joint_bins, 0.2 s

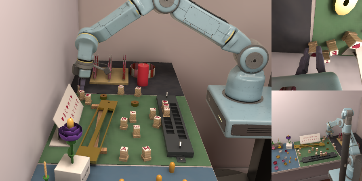R joints 6 56 15 70 -28 55 -25, 728 30 31, 15 5 -99, -35 94 0, 18. Torso joints 465. Camera 559 1168 540, -4 -91 -41, -100 2 4

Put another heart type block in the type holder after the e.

128 121 128 127 128 137 126 39 128
